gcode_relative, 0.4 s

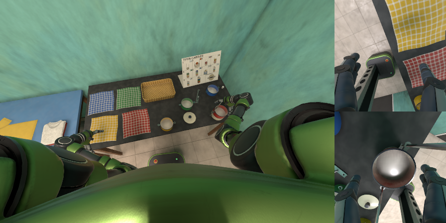R 493 -538 133, 0 0 -100, -82 -58 0, 126, tips 0 -75 145, 12 74 147, -12 74 147. L 298 471 204, 0 0 -100, 94 -35 0, 126, tips 0 75 145, 12 -74 147, -12 -74 147. Base. Camera 94 -7 1002, 43 -5 -90, -11 -99 0

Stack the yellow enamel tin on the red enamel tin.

T1 G91 G1 X30.6 Y21.9 Z12.5 A0.0 B0.0 C-3.4 S126.1
